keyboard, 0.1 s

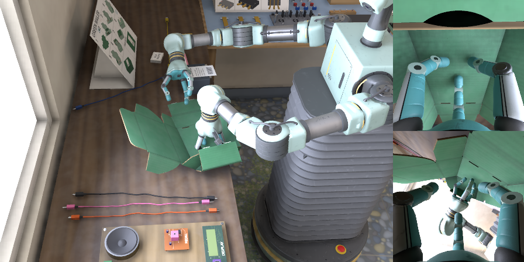R -26 986 1224, 13 47 -87, 98 5 18, 80, tips 0 -48 147, 42 24 147, -41 24 147. L 75 1075 1043, 0 100 0, -65 0 -76, 39, tips 0 27 146, 23 -14 146, -24 -14 146. Base. Camera 1892, 2 69 72, 100 -3 0

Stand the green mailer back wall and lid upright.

R> a2 r5 s3 k1 e4 l5 L> d5 s7 e2
